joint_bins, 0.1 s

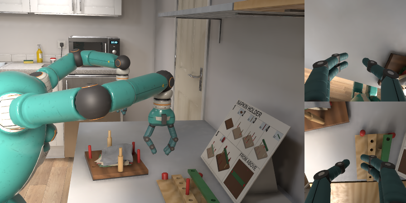R joints 122 77 -80 95 104 -93 47, 544 -262 146, 0 0 -100, 100 -1 0, 26, tips 0 -22 145, 12 21 147, -12 21 147. L joints 128 90 -88 112 -72 89 -26, 471 290 145, -1 0 -100, 26 -97 0, 34, tips 0 26 146, 12 -25 147, -12 -25 146. Torso joints 358. Base. Camera 295 -1336 559, 19 96 -22, 98 -19 3

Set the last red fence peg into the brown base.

126 127 128 111 126 126 113 52 128 128 128 128 128 128 128 128 128 128 128 128 128 128 128 128 69 128 128 128 128 128 128 128 128 128 128 128 128 128
